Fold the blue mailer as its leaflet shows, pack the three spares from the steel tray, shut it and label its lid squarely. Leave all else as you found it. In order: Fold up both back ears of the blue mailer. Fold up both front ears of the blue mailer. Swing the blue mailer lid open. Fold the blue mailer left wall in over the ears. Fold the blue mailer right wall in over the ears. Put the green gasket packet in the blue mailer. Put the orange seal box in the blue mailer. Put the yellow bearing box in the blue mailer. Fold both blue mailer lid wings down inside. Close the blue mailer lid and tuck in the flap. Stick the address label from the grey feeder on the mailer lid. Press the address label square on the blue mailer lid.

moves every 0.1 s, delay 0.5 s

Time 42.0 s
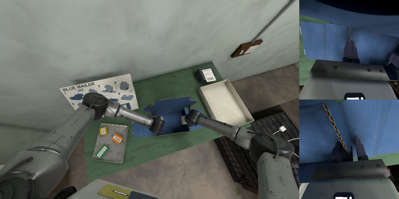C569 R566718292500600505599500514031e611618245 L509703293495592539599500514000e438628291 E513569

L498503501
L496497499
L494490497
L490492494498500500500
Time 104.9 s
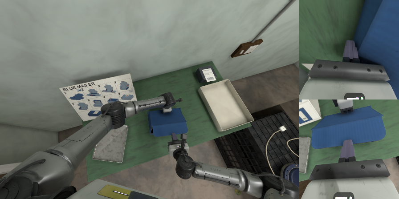C569 R535678263490564576599500513000e617631209 L529710313500600500513500401000e459633283 E513569

R498514515 L499503501
R498510514
R498508513
R499507512 L499503500
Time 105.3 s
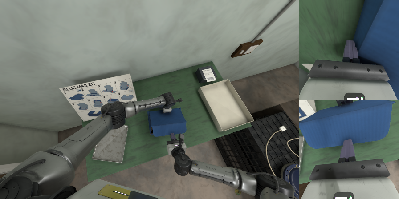C569 R535688265490564576599500513000e615633210 L529710313500600500513500401000e460633282 E513569

R499506511
hold
hold
R500500502
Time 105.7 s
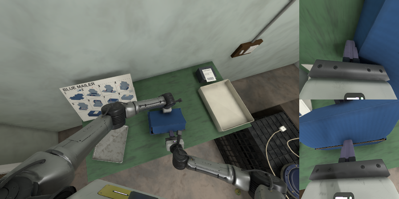C569 R534694270490564576599500513000e612636212 L529711313500600499513499401000e460633282 E513569

hold
L499503501
L499507501
L499512500
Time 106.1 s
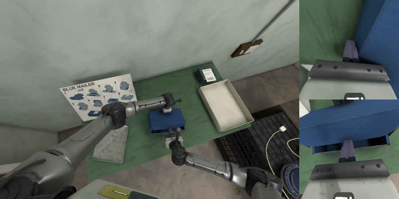C569 R534697273490564576599500513000e610637214 L529711313500600499513499401000e460633282 E513569

L499516499
R500499499e500498503 L498517499
R501498489e503498497
R503497479e506498489 L497511501
R504497474
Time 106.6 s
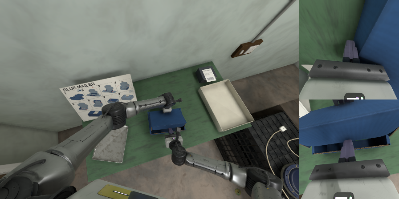C569 R534697273490564576599500513000e610637214 L529712313500600499513499401000e461633282 E513569

R503495479 L497510500
R500488501 L497511501
R496482524 L497512501
R495488540e494498527
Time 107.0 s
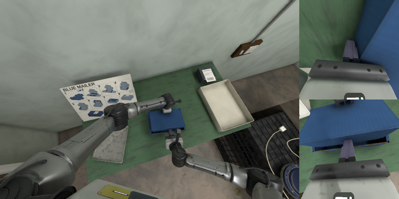C569 R534697270490564576599500513000e611636213 L530714313501600498512498401000e463634280 E513569

R495500540e490500527
R496513526e489503517
R497518519501500500500
R498519515
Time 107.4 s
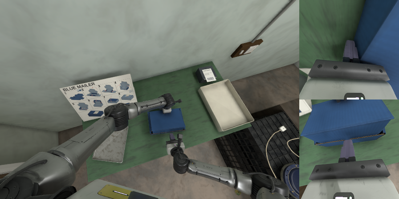C569 R535693266490564576599500513000e613635209 L530715312501600497512497401000e463634280 E513569

R498514514
R498508516
hold
hold
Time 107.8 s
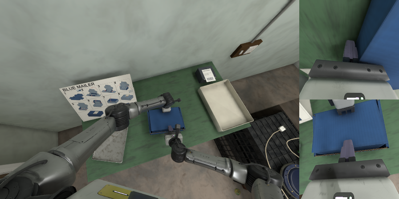C569 R533695277490566575599500513000e610635217 L529716315501600498512498401000e464633280 E513569

R498502512
R499501507
R500501501
R501498496 L499501496
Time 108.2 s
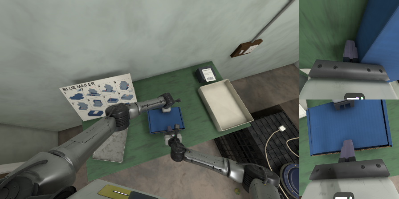C569 R533699276490567574599500513000e609637217 L529717314500600498513498401000e465633280 E513569

R506487494e510493496 L498487499
R513477494501500500539e517486497 L498471503
R520481501501499499500 L497462507
R523493508501497497500 L496462505e478490517
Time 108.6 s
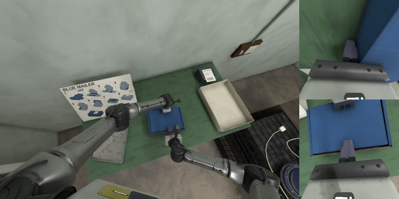C569 R534699276490566574599500513000e609637216 L529717314500600499513499401000e465634280 E513569

R526500514502495495500 L492468500
R529501520502493493500 L489473499
R531501524503492491500 L486482495
R529501525503492490500e512482510 L485489493
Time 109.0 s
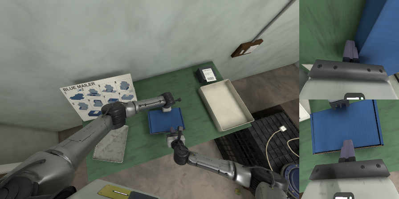C569 R537693274490565576599500513000e613634215 L528709314500600500513500401000e460633282 E513569

R521501518502494493500 L488496494
R512501510501496496500 L493498497
R505501503 L498499498
hold
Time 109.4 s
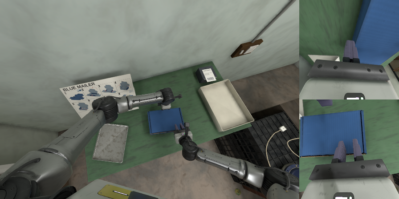C569 R549692281489564576597491521026e620627215 L525696314500600500513500401000e451630288 E513569

R499500500
hold
hold
R501501498 L501500498 B501500501
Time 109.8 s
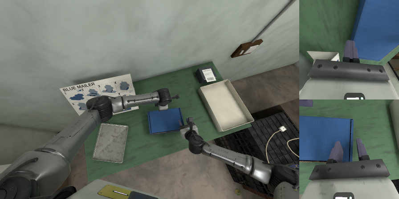C569 R556692287489562577594482528039e623622218 L521694312500600500513500401000e444630289 E513569

R502501496 L502500496 B502501502
R504500494500501500500 L504500495500501500500 B504502503
R504500492 L505501493 B506503505
R506500490500501500500 L508500491500502500500 B507505506
R508500487500502500500 L509500489 B509506507
R508500484500502500500 L509500486500502500500 B510505508
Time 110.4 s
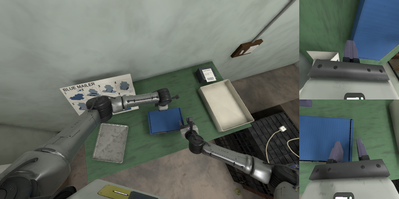C569 R556692287489562577594482528039e623622218 L521694312500600500513500401000e444630289 E513569

R510500484500502500500 L511500485500502500500 B511506509
R511500482500502500500 L512500484500502500500 B512507510
R508501479500502500500e506495487 L510501483500502500500 B514507511
R509500479500502500500e506494487 L512500482500502500500 B514507512
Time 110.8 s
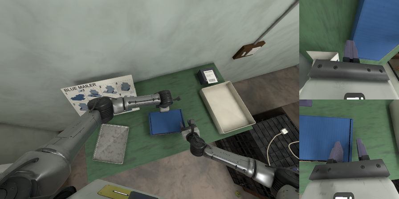C569 R558692284490562577595482527039e625621215 L523694309500600500511500401000e445631288 E513569

R511500479500503500500e506494486 L514500481500502500500 B514508512
R510500477500503500500 L512500480500503500500 B515508512
R508500477500502500500 L511500480500503500500 B515507512
R510500478500502499500 L512500481500502500500 B515507512
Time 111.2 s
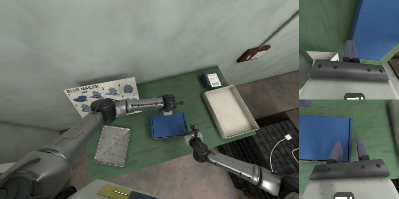C569 R562692277492563578595482524039e627620209 L527694302500600500508500400000e449632286 E513569

R509500478500502500500 L512500480500502500500 B515507512
R507501478500502500500 L509500481500502500500 B514507511
R507500481500502500500 L509500483500502500500 B513506511
R506500481500502500500 L508500483500502500500 B512505510
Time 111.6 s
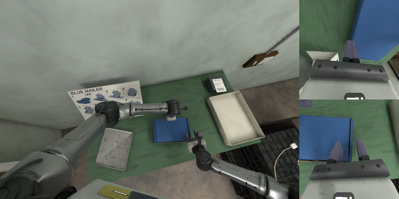C569 R566693267495562578596482521039e630617203 L532694294500600500505500400000e453634284 E513569

R507500483500502500500 L508500484500502500500 B511505509
R505500485500502500500 L506500487 B510504508
R503501487 L505501489500501500500 B509503507
R504500490500501500500 L506500491 B507503505
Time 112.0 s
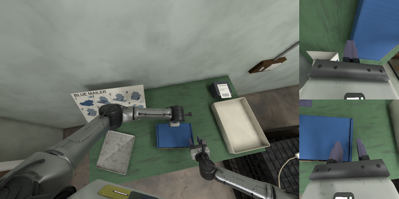C569 R570693258497562578597482518039e632615196 L537694287500600500502500400000e456635281 E513569

R503500492500501500500 L503500493500501500500 B505503504
R500500494e501499501 L500500495 B503502503
hold
R501500500 L502500499
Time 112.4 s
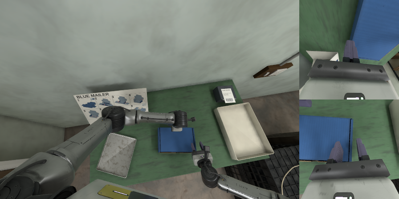C569 R572692251500562578597482515039e633613192 L540694280500600500499500400000e459636279 E513569

hold
hold
hold
hold
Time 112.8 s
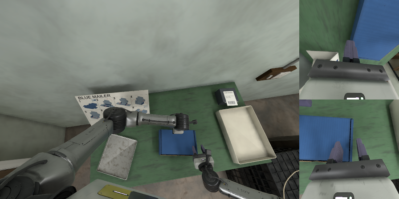C569 R573692247501562578597482514039e633612190 L541694277500600501498501400000e460637278 E513569

hold
hold
R500499500e501501499 L500499500e500502501
Re503503499 Le499506503
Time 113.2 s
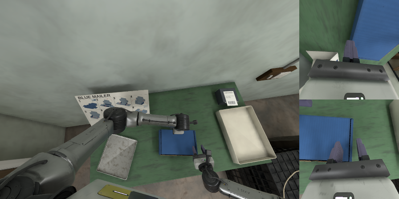C569 R573692247501562578597482514039e633612191 L542694277500600500498500400000e461637278 E513569

Re504506498 Le498510504
Re505507497 Le498513505
Re505508497 Le499514506
Re505508498 Le499514506
R500500500e504507498 L500500500e499512504
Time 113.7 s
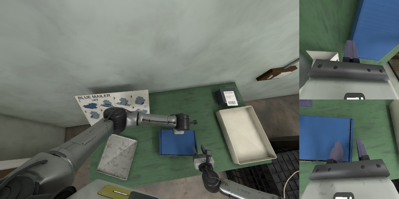C569 R573691247501562578597482514039e633611191 L542693277500600500498500400000e461636278 E513569

Re503506498 Le500510503
R499501500 L500501500
hold
hold
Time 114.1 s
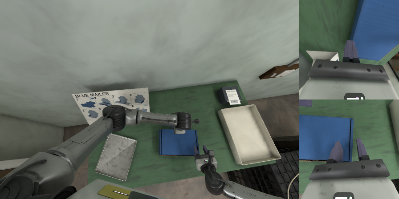C569 R574684247501562578597482514039e635607190 L542686277500600501498501400000e460634280 E513569

R500500500
hold
L500500500
R503500502500499499500 L497499498
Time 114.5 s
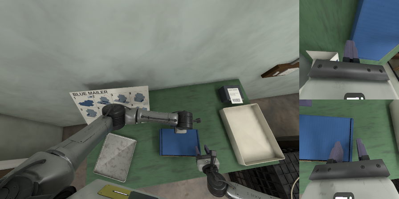C569 R573680247501562578597482514039e637605189 L542682277500600500498500400000e460634281 E513569

R513501510501496495500 L486497492
R524501520501492491500 L475496485
R533501527502489487500 L466495480
R537501530502488485500 L464495478
R541501532502487484500 L466495479
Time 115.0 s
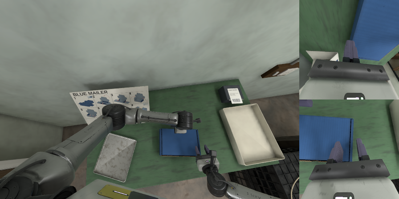C569 R573680247501562578597482514039e637605189 L542682277500600500498500400000e460634281 E513569

R544501534502487483500 L471496483499500500500
R547501536503486482500 L484498490
R548501538503485481500 L495499497
R550501539503485480500
